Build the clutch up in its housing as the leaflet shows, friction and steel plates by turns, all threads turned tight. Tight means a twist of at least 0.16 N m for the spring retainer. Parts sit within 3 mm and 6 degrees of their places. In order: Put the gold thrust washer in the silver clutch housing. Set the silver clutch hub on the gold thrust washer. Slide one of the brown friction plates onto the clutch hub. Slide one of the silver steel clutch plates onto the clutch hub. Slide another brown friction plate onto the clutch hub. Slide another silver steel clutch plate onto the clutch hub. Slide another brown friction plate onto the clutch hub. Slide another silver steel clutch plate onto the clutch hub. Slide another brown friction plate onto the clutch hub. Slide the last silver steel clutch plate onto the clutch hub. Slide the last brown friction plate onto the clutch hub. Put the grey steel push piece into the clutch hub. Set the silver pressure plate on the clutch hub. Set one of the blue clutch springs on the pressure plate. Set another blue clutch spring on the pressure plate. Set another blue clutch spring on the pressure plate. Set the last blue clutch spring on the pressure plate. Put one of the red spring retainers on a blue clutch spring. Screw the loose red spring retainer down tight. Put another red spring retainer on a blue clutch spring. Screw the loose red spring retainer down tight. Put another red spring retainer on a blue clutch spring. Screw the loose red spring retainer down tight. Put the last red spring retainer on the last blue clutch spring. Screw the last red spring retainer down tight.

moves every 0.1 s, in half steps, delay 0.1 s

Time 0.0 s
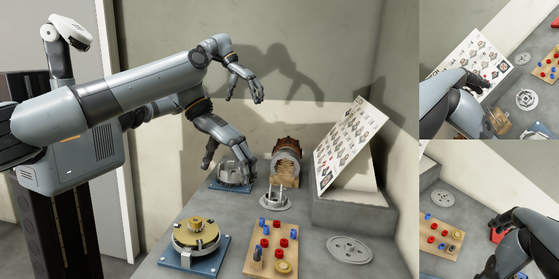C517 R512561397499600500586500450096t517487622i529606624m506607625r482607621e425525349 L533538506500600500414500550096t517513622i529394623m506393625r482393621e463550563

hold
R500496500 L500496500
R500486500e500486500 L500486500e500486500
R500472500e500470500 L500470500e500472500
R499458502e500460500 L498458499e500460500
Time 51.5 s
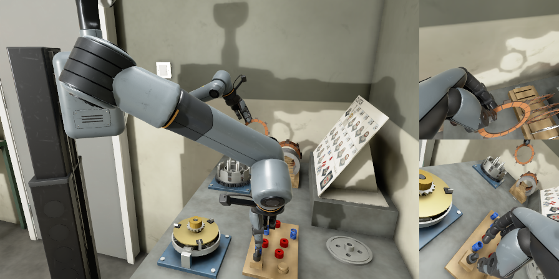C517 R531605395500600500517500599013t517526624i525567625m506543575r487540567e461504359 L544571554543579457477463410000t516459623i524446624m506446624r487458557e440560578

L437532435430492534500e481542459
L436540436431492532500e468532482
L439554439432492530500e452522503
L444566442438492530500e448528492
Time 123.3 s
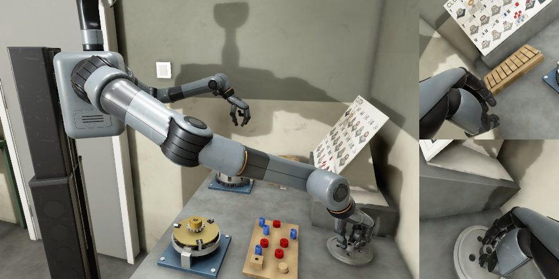C517 R595621410500600500595500530015t517532623i525563624m506564624r487540560e490540390 L537578572500600500404500530013t517468624i525438624m506439624r487460566e428548593

R498452499t502515495m500492497r500501497
R500432500t502517495i499492498m500491497
R499418502t502519493i499490497m500490496
R493408509502498501500t502520493m500489496r500501499
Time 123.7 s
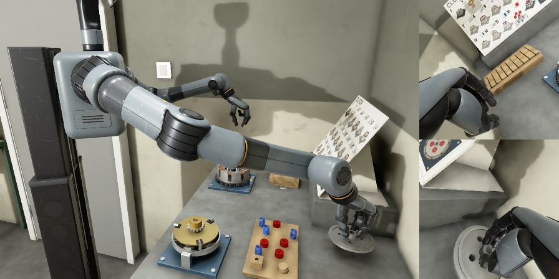C517 R595611410500600500595500530015t517533623i525563624m506564624r487541557e489536385 L537578572500600500404500530013t517468624i525438624m506439624r487460566e428548593

R478408521502494501500
R453418547500486500500r500502499
R428432571500478500500e468454454
R414436585502474501500e468454459
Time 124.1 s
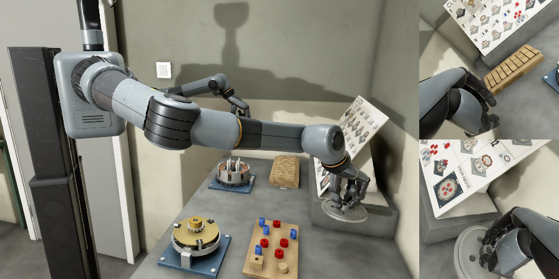C517 R586591420501600500592499539014t516533623i525563624m506564624r486543556e483525374 L537578572500600500404500530013t517468624i525438624m506439624r487460566e428548593

R412438588500474503500e475458470
R413440590500472503500
R414444592502472501500
R416452596502472501500
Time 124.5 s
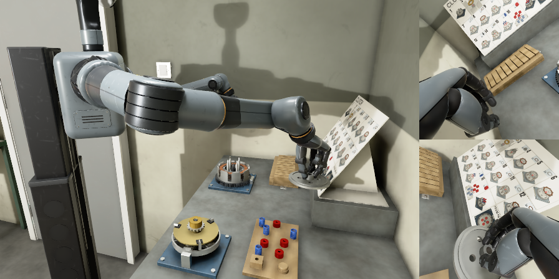C517 R570579436500600500584500554014t516533623i525563624m506564624r486543556e479518370 L537578572500600500404500530013t517468624i525438624m506439624r487460566e428549593

R416462602499472502500
R420474607499470502500
R423488613502470501500
R429504615502470501500e533524532
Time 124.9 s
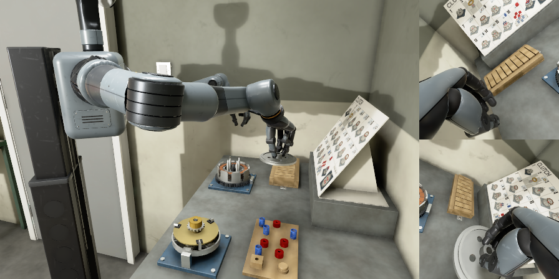C517 R552572458500600499570500571014t516533623i525563624m506564624r486543556e479516370 L537578572500600500404500530013t517468624i525438624m506439624r487460566e428548593

R434516619502470501500e544534548
R441526619502472501500e546544557
R445536620502472501500e546548567 L500500500
R448544617500472500500
